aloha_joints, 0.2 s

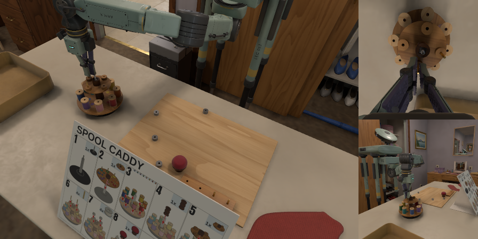R joints -8 111 90 82 69 93 6, 693 -324 147, 0 0 -100, 99 17 0, 3. Torso joints 593. Base. Camera 1168 325 709, -60 -32 -73, -52 85 5
[-0.140, 1.946, 1.576, 1.424, 1.197, 1.621, 0.110, 0.03, 0.593, 0.000, 0.000, 0.000]

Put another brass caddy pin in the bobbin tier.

[-0.142, 1.941, 1.579, 1.429, 1.201, 1.614, 0.108, 0.00, 0.593, 0.000, 0.000, 0.000]
